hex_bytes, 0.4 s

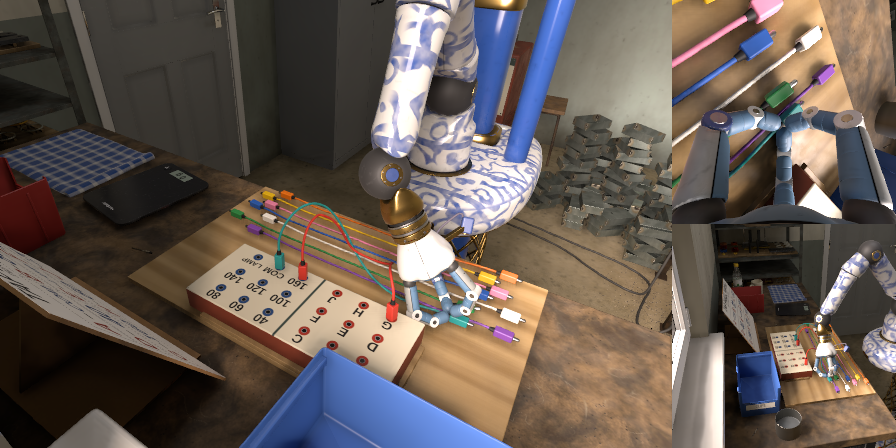R 195 502 469, 47 83 -30, -12 -27 -95, 7, tips 0 -13 131, 10 5 130, -9 6 132. Base. Camera 521, 2 58 82, 100 -3 0

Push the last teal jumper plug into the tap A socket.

876845745800800800FFF8008187F87E57EF7FE8117F67F6800800800
